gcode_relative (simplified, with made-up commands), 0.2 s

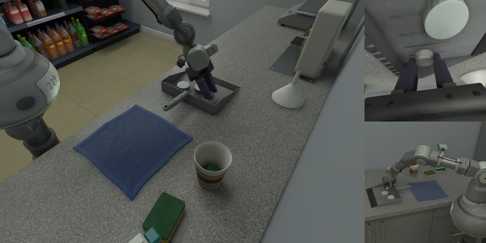R 710 -63 954, 39 -34 -85, 66 75 0, 32. Camera 520 -688 1440, 10 71 -70, 99 -14 0

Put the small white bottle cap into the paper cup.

G91 G1 X-10.9 Y-20.4 Z32.6 A0.0 B-0.2 C0.6 S27.1
